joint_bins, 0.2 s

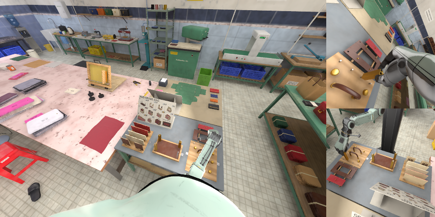R joints 16 18 78 0 -56 -24, 690 -170 137, 2 -26 -97, 100 6 0, 6, tips 19 37 148, 22 72 150, 8 52 83, -13 49 74. Torso joints 835. Base. Head 23 46. Camera 105 31 1009, 64 27 -72, 39 -92 0

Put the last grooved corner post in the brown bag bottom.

129 119 157 144 106 103 0 128 128 128 128 128 128 128 128 126 128 129 127 128 128 128 128 128 128
